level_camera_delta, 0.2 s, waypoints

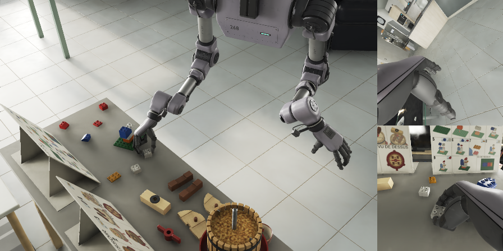R -233 1192 1239, 15 84 -51, -96 0 -28, 26, tips 15 27 124, 22 68 125, 5 69 125, -11 40 62, -27 38 57. L 461 1101 1074, 15 98 12, -73 3 69, 96, tips 15 12 123, 26 -105 124, 5 -106 125, -16 -106 122, -40 -102 103. Base. Camera 1212, -3 65 76, 100 5 0

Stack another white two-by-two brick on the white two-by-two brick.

R500483501500502500485t503525492i499487496m500486495r500500498l500500498 L500500500
